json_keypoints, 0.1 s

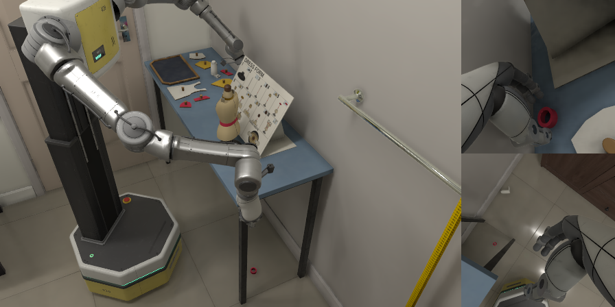R 721 -285 930, -42 61 -67, 46 -49 -74, 59, tips 13 14 134, 26 88 136, 7 89 135, -11 43 71. L 539 600 836, 9 14 -99, -84 53 0, 53, tips 13 -17 134, 26 -86 136, 7 -86 135, -11 -43 71. Base. Camera 920 -1170 1916, -21 74 -64, 97 26 -1
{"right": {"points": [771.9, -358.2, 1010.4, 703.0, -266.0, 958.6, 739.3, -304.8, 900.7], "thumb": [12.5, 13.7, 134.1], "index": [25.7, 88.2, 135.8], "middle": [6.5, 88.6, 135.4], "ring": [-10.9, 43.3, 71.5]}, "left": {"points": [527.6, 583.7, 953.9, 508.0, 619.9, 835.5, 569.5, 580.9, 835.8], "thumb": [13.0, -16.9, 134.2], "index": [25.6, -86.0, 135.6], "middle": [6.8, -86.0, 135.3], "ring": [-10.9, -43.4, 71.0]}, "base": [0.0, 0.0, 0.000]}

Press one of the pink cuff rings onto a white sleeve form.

{"right": {"points": [771.7, -358.5, 1010.3, 702.8, -266.1, 958.8, 739.1, -304.8, 900.7], "thumb": [12.4, 13.6, 134.1], "index": [25.8, 88.1, 135.8], "middle": [6.6, 89.4, 135.6], "ring": [-10.9, 43.3, 70.8]}, "left": {"points": [528.6, 585.4, 938.2, 512.6, 619.8, 819.9, 567.5, 585.2, 820.2], "thumb": [13.5, -20.5, 134.2], "index": [25.6, -81.0, 135.6], "middle": [6.8, -81.0, 135.3]}}
